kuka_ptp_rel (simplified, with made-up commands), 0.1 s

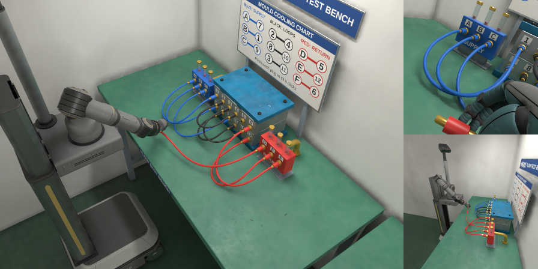R joints 107 47 58 139 32 16 -91, 343 -94 69, 2 39 -92, 99 14 8, 12, tips 14 29 103, 20 54 105, 5 52 104. Torso joints 593. Base. Camera -103 -1126 1190, 38 58 -72, 83 -55 0

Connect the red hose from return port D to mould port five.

PTP_REL {A1 -0.42, A2 -0.98, A3 1.09, A4 -0.51, A5 2.30, A6 -2.16, A7 2.62}
GRIP(0.0)
